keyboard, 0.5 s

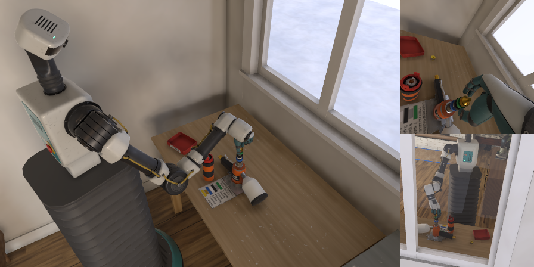R 126 972 986, -1 100 0, 27 0 96, 36, tips 15 21 124, 24 72 125, 6 72 126, -10 41 63, -22 39 58. Base. Camera 1213, -3 66 75, 100 5 0

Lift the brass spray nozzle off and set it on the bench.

> f1 w1 e57 ring 0 0 1 little 0 0 2
